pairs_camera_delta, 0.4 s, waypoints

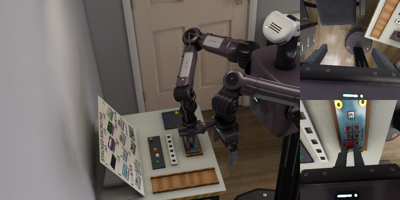R 198 215 2015, 11 86 50, 99 -15 3, 15. L 255 171 1449, 9 76 65, -33 -59 74, 110. Base. Camera 1532, -9 -76 -65

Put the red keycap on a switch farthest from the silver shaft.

R: position x=-1 y=+1 z=+1 grip=-1 | L: rotation rx=+0.0 ry=+0.0 rz=+0.0
